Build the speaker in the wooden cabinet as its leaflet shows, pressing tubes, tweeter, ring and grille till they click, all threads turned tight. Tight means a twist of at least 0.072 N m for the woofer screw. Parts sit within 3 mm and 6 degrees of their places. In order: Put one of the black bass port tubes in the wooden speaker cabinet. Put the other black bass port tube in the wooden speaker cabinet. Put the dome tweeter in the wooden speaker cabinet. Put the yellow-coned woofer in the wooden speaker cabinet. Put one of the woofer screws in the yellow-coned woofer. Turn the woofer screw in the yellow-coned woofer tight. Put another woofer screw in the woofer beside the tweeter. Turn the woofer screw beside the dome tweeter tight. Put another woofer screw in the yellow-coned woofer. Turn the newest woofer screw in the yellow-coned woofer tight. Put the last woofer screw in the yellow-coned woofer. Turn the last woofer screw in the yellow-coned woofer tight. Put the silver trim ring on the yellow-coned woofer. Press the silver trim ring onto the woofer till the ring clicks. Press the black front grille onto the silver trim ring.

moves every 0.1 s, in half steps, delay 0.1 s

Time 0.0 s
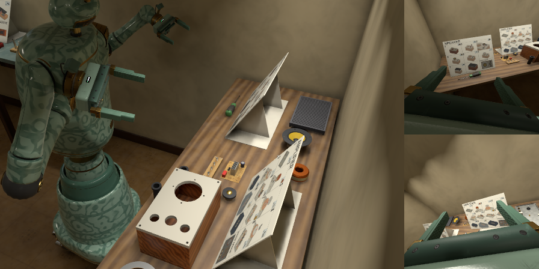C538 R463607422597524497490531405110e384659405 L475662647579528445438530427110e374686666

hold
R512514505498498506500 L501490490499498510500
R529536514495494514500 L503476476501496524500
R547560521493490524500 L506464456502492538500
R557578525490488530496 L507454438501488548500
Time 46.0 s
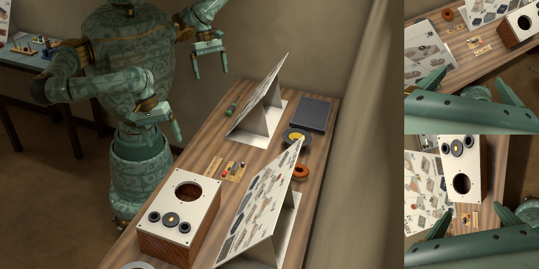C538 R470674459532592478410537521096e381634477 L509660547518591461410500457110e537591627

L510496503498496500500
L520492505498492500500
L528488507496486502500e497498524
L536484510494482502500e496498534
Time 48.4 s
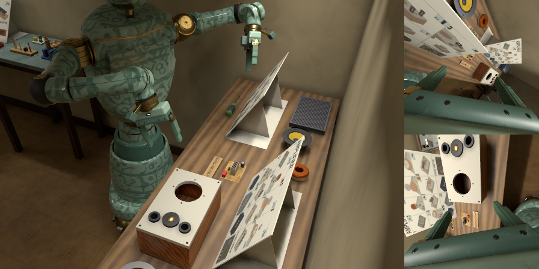C538 R470674459532592478409537521096e381633477 L545661556488576436505436424110e548643659

L438508433503516518500e530516422
L433504434507516512500e527502413
L433500440510516507500e522488417
L433500446512516501500e516472417
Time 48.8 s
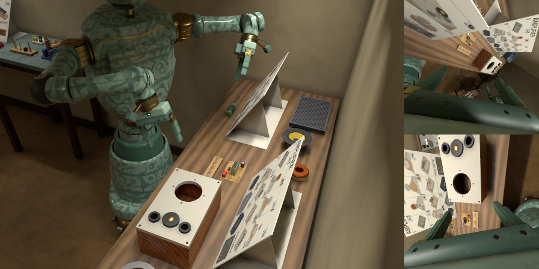C538 R470674459532592478409537521096e381634477 L531662541472576442503440420110e554644640

L438498453514516495500e510458418
L446498461515514489500e504446428
L456500470517510485500e498440434
L465500474517506481500e489432435
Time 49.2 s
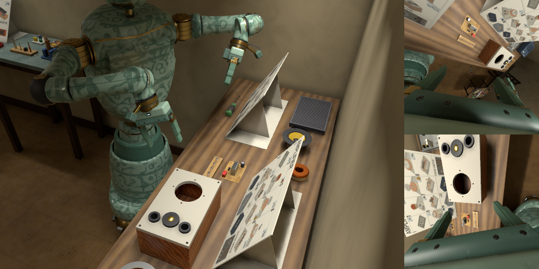C538 R470674459532592478409537521096e381634477 L518663532470584454490450414110e555633623

L477498481517502477500e485426445
L489496487515500475500e478426457
L500494492515496475500e474426465
L508492494513494475500e470426470
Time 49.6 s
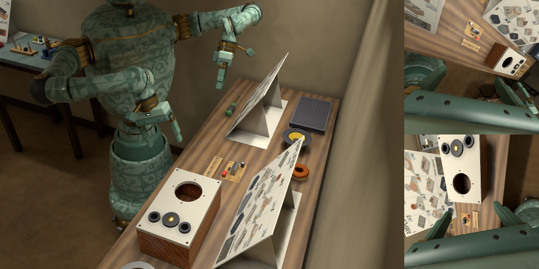C538 R470674459532592478409537521096e381634477 L514663528486593466482464408110e551617613

L516488497511492473500e467430476
L522486501509490472500e465434482
L526484503509490474500e465440488
L528480503507490476500e466448492
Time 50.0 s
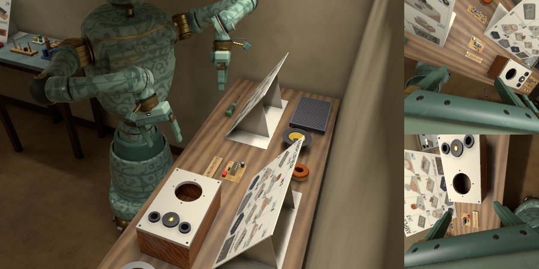C538 R470674459532592478409537521096e381634477 L519661527507596475482476405110e543602609

L528480505505488480500e468454496
L526480507503490482500e472460499
L522482507503492484500e476468499
L518484505503492488500e480476499
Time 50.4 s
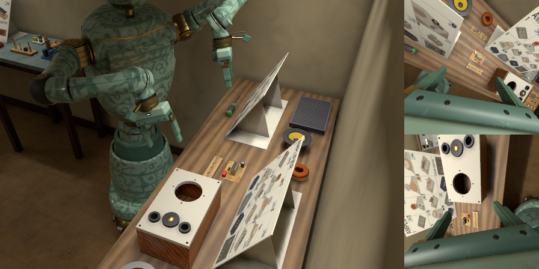C538 R470674459532592478410537521096e381634477 L525656528523595479486482403110e537594608

L514488505500494492500e484482499
L508492502500496494500
hold
hold
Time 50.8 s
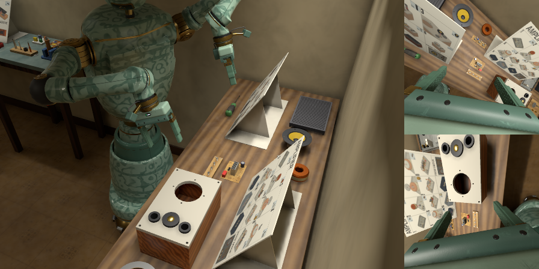C538 R470674459532592478410537521096e381634477 L528654529530594481489484402110e535591608

hold
hold
B502503502
B506508506
B509512511
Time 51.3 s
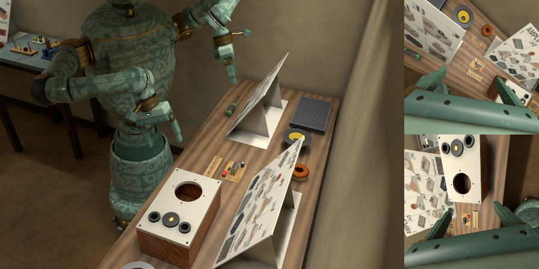C538 R471674460533592478410537521096e384634477 L529654530530594482490484402110e537591609

B512516515
B514519518
B517523521
B519526524
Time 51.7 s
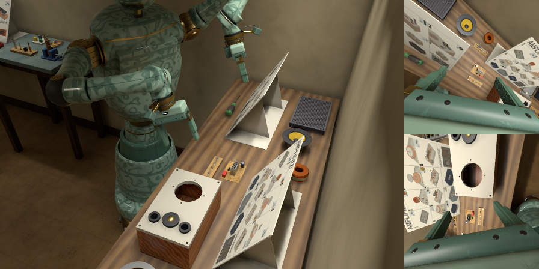C538 R488674462533592480409537516096e402634475 L542654535531594483495484401110e547591615

B520528526
B521529528
B522530528
B522530528
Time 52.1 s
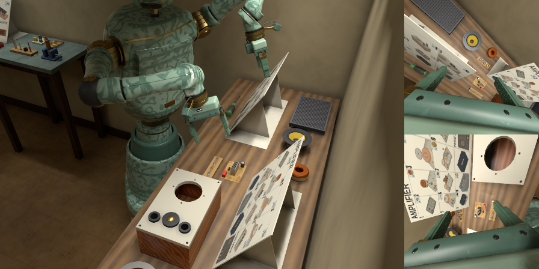C538 R515674469535592482407537509096e428634475 L563654546532594486503484401110e562591626

B521529527
B520528525
B519526523
L498498502 B517522521
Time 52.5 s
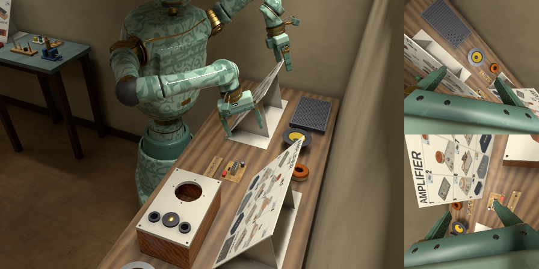C538 R542674477536592485407537501096e454634476 L584654558533594488511484402110e575591638

B514519518
B511515515
B508511511
B505507506
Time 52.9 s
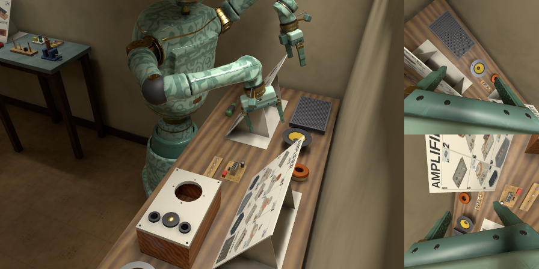C538 R558674484537592487407537497096e468634478 L596654567533594490516484403110e582591645

hold
hold
hold
hold
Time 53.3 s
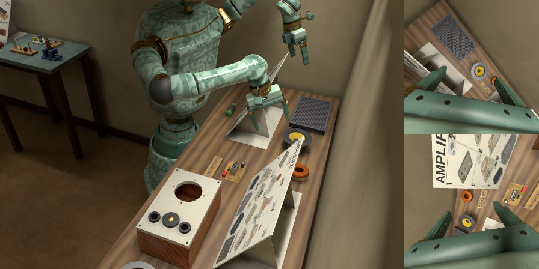C538 R560674485537592487407537496096e470634478 L597654568534594490516484403110e582591646

hold
hold
hold
R511510515504506502500 L509514488498488506497
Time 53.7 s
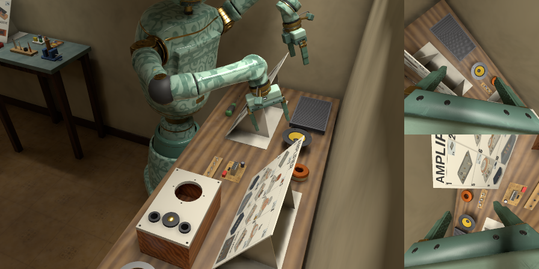C538 R560674485537592487407537496096e470634478 L597654568534594490516484403110e582591646

R526522529508512504500 L521532475495476510493
R540534538510518505500 L534548466495468514500
R546540545512522505500 L538554460493462518495
R547542551514522507500 L536558456491460520500
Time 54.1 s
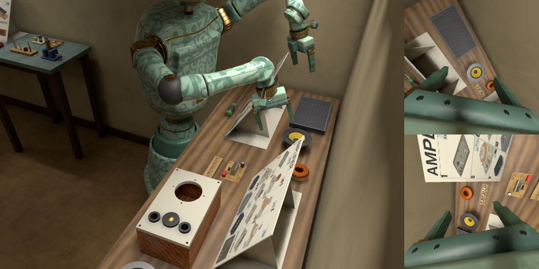C538 R568681492532594490406533511096e480637482 L603664560525596494540483410098e587598636

R549540553516522507500 L536560456491460518500
R549542553514522507500 L532570464493462516500
R549542553514522505500 L524580471493468514500
R547542553514524505500 L513588483493476510500
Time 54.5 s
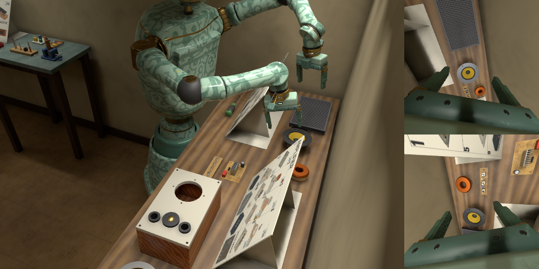C538 R579690504526596495408526530096e494642491 L610680552515599494566486426098e591610626

R545546550516524507500 L504592492496480508497
R538556542516526507500 L502594496496482508497
R530566534516528507500 L502594496496484506500
R521572523516526507500 L502594496498486506500
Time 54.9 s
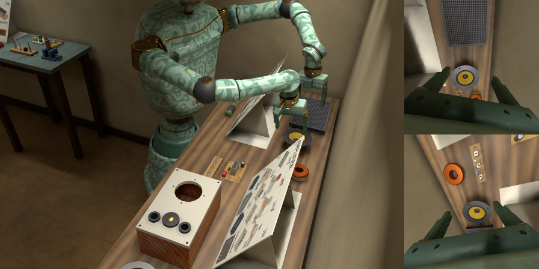C538 R588703513520598502415516551096e505650501 L611700550510599493576488436095e595622623

R513574517514520505500 L502590496498488506500
R506566508508512502500 L502578498
R502550504502506500500 L500562500498496500500
R500526502 L498534502
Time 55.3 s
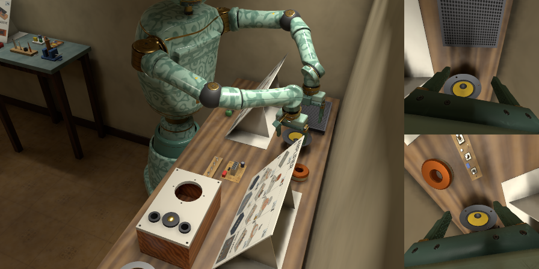C538 R590718515518598507421510560096e508658507 L611718549507599493580490441095e596634620

hold
R498500500500500500500
hold
hold
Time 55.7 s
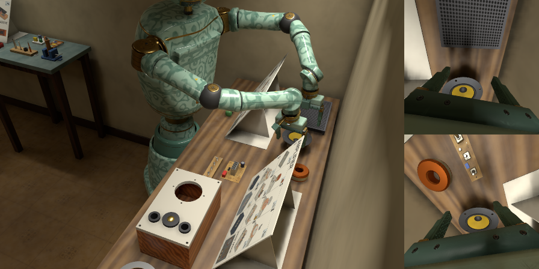C538 R590719515518598507421510560096e508659507 L611719550507599492581490442095e596634620

hold
hold
hold
R498498500
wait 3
R500510500502500498460 L492506496500502500460
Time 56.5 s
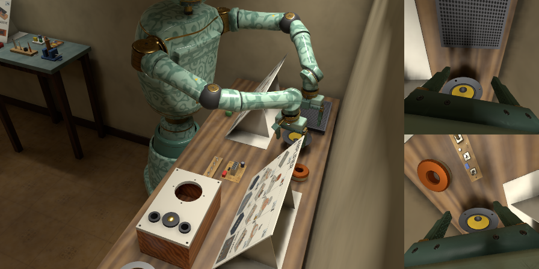C538 R590719515518598507421510560096e508659507 L611719550507599492580490442095e596634620

R500524502502500498460 L486518491502502500460e493502484
R498530502500500500460 L488528493502500500460e495512486
R500528502500500500460 L494530498500500500460e498518492
R502522504500500500460 L498526500
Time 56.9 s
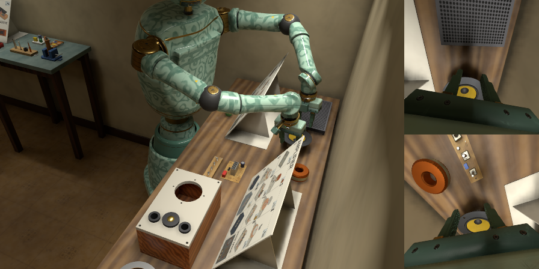C538 R590724515518598508421510560042e508662508 L609724548507600493580490441026e595637617

R502514502500500498487 L498518500
R500506502 L496508498
R502502504 L496502496
R504500508 L496498494
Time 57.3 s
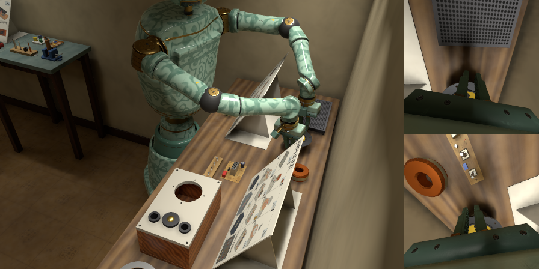C538 R590727516519598508421510560014e508663510 L609728548507599493580490441015e595639616

R503500510 L494498494
R504498508 L492498494
R505498510 L492498492
L492498492
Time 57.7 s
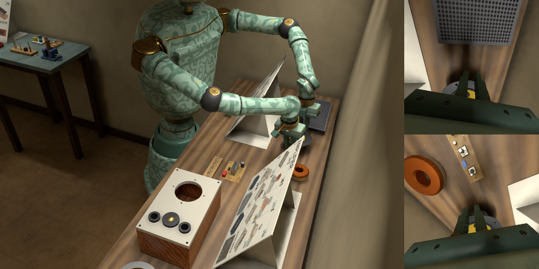C538 R591727517519598507421511561014e509663511 L608728547507600493580490441015e594639615

hold
hold
R505498514 L491498489
R507498514 L489498487
hold
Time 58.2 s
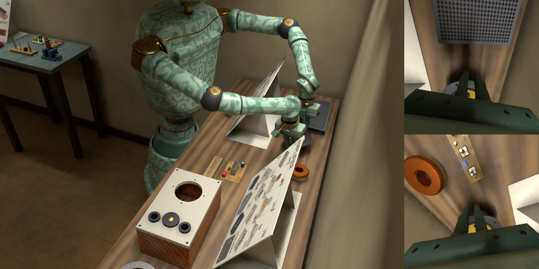C538 R591727516518598507421511561014e509663511 L608728547508600494580490441015e594639615

R507498516
hold
L489500487496500502500
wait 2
R507480516 L489480487
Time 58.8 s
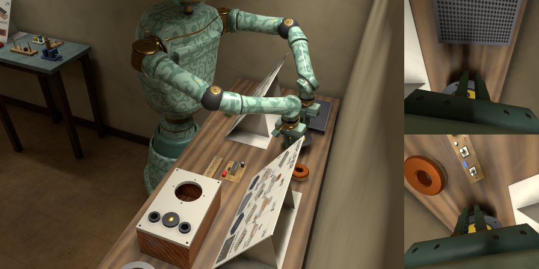C538 R591727516518598506421511561014e509663511 L608728547508599494580490441015e594639614

R507458516 L489458487
R505436516 L489438487
R505430518 L487430489
R505434518 L489434489
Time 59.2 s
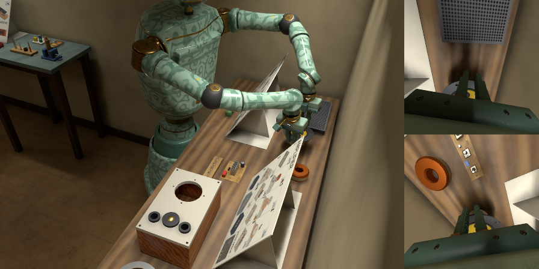C538 R591716516518598506421511561013e509657508 L608717547509599495580490441015e594632616

R507446518 L489446487
R507468516 L489468487
hold
R505494518
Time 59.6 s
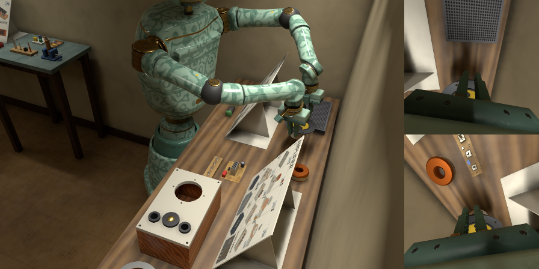C538 R591710516518598506421511561013e509654507 L609711547509599495580490441015e594628617

hold
L487492489
hold
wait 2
R505464518504500498500 L489464487
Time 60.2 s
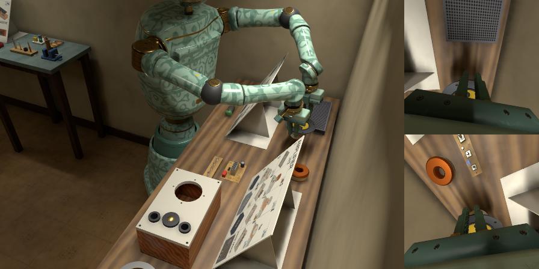C538 R591710516518598506421511561013e509654507 L609711547509599495580490441015e594628617

R505432518504502498500 L489432487496504504500
R503406520504506496500 L489408485494510504500
R499396522504510496500 L491396485494512502500
R499392522504512496500 L493390484494514502500
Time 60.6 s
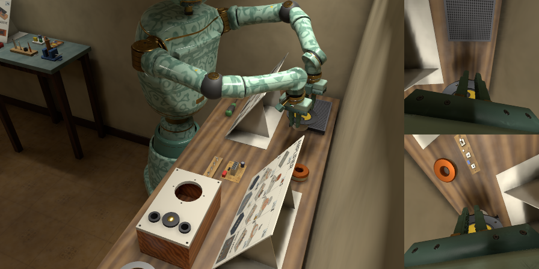C538 R591693517518598505425511565013e509644505 L609694547509599494577490437015e593619620

R501394520504514498500 L493392484496516504500
R501404520504512498500 L493404486496514504500
R501422520504510496500 L491422487496512504500
R503454518 L487454487
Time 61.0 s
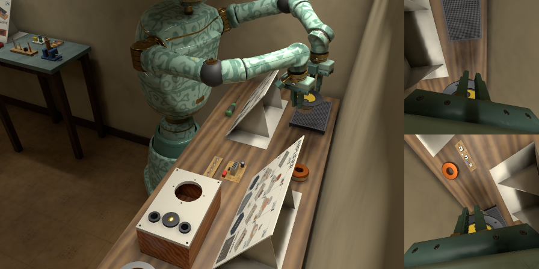C538 R589674518519598503431511572014e509633506 L611674546508599494570490429015e590611620

R505480514
L485494489
hold
L484494491
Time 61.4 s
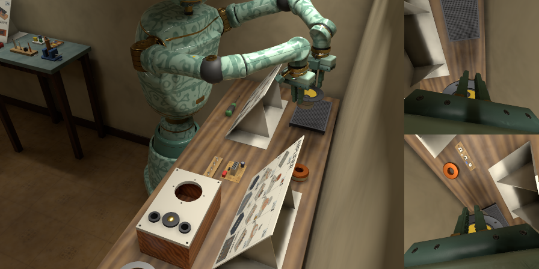C538 R589672518519598504432510572013e509631506 L611673545508599494570490429015e589610620

hold
hold
hold
B500496499
B500488497
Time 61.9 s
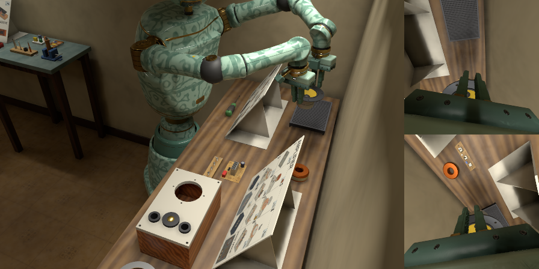C538 R589672518519598503432510572013e508631505 L611673545508599493570490429015e589610619

B500480496
B500472494
B500464492
B500457490
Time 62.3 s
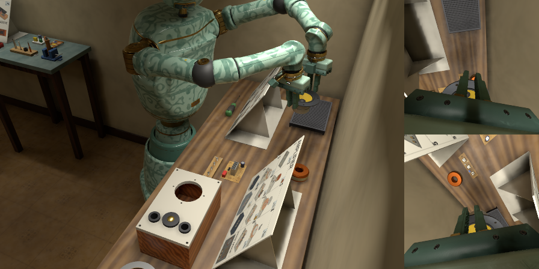C538 R580672506519598503433510574013e498631495 L602673533508599493568490428015e581610608

B499451488
B499446487
B499442487
B499438486
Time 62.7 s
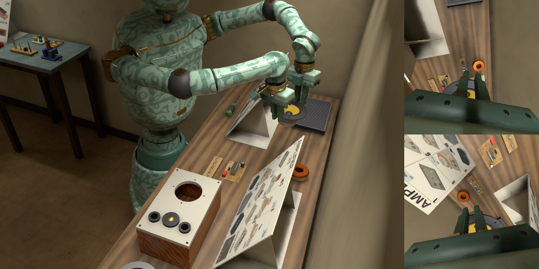C538 R560672484519598502436510576013e479631477 L584673510507599493566490425015e566610586

B499436485
R505494512 B499435485
B499434485
B499435485
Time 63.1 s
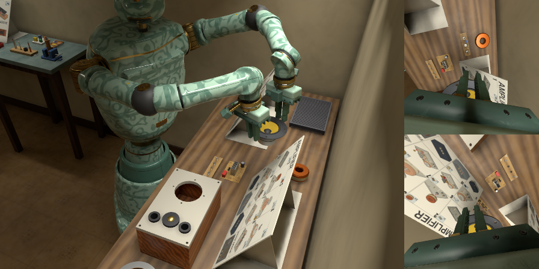C538 R536672458519598502440510579013e454631454 L560673483507599493562490422015e546610559

B500437485
B500441486
B499445488
B499450489
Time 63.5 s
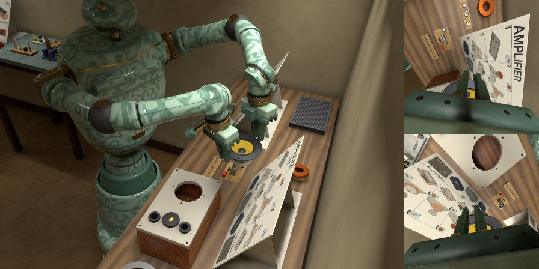C538 R512672435519598501443510582013e430632435 L537673459507599493559490420015e526610536

B500457490
B500464491
B500471493
B500478495
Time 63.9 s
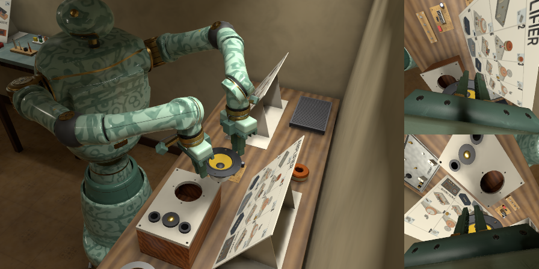C538 R496672421519598501445510583013e415632423 L523673444507599492557490418015e514610522

B500487497
hold
hold
hold
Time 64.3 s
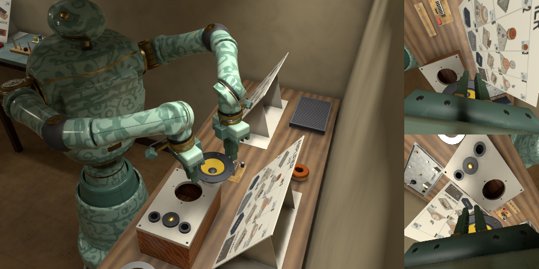C538 R494672419519598500446510583013e412632421 L520673441507599492556490418015e511610519

R507494512502500496500
hold
hold
hold
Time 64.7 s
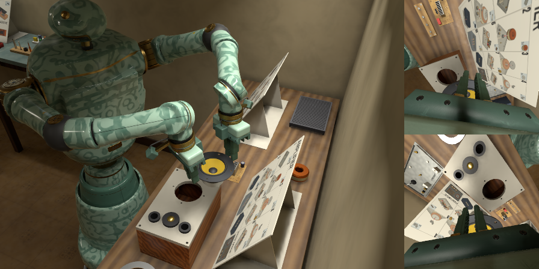C538 R494672418519598500446510584013e412631421 L520673441507599492556490418015e511610519

hold
hold
R491506524 L464506502
R472518533 L447520513
R456528542 L431532520
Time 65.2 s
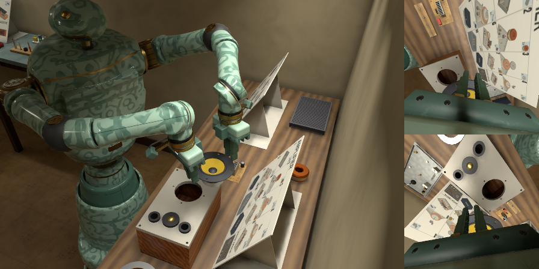C538 R491674420519598500446510584013e408634417 L517674443507599492556490418015e513610521

R445534547502500496500 L423538524
R443540549 L419542526
R448542545502500496500 L423542526496504506500
R466542536 L441544515
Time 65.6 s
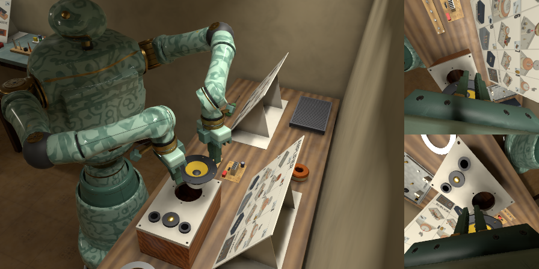C538 R478683427519598499446511584013e397641409 L504684450507599492556489418015e515611525

R487540525 L462542504
R501524518 L476524497
L482504495
L482494495498500504500
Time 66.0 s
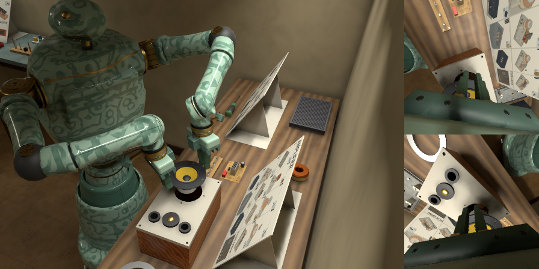C538 R474691429518598499447511584013e395645408 L500692452506599492555490417015e516614524

R509494513
L484494491
hold
hold
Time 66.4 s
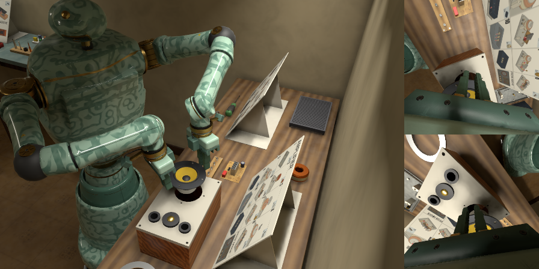C538 R473691430518598499447510584013e395645408 L500692452506600492555490417015e516614524

hold
R516502507502502494500 L491502485496502504500
R518512503502504494500 L495512482496504504500
R516522505 L493522484
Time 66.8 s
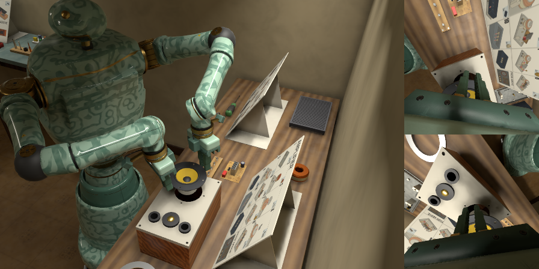C538 R474693429518598499448510585013e395646408 L501694451506599492554490416015e516615523

R514528509 L489530489
R511530513 L486534491
R509530513 L484534493
R509524513 L484526493
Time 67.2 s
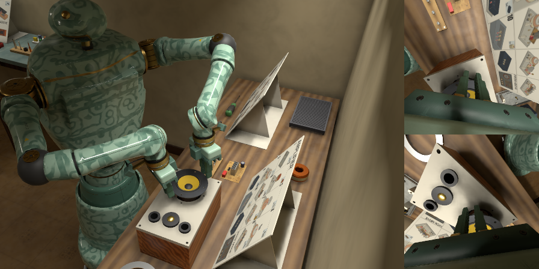C538 R475701428518598499448510585013e395651409 L501702451506599492554490416015e517620521

R509516513 L484518493
R509510513 L484512491
R509506513 L484508491
R511502511 L486504491
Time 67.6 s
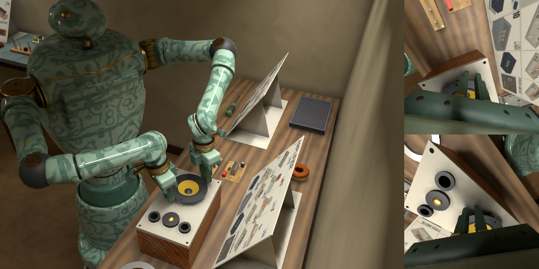C538 R474705428518598499448511585013e395653409 L501706451506599492554490416015e517623520

R511502513 L486502493
L484500493
R509496513
hold
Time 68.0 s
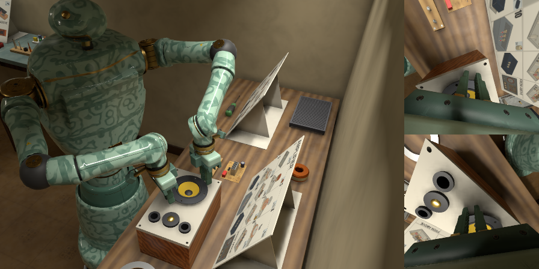C538 R475706428518598499448511585013e395654409 L501707451506599492554490416015e517623520

hold
R506494508 L488494495
R504494506 L492494498
R502494506 L494494498
R500494504 L496496500
R498496502 L498496500
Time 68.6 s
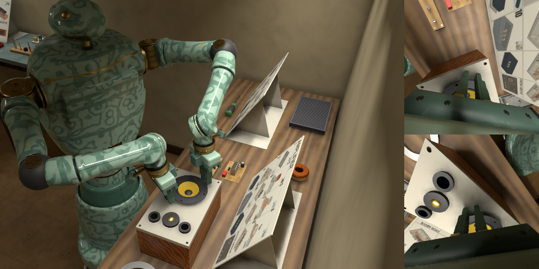C538 R474706429519598499448511585013e394654409 L501707451505599491553490416015e518623521

R496496502502500498500 L500496502
R496496500 L502496502
R496496498500500498505 L502498502500500502503
R494494498 L504496504
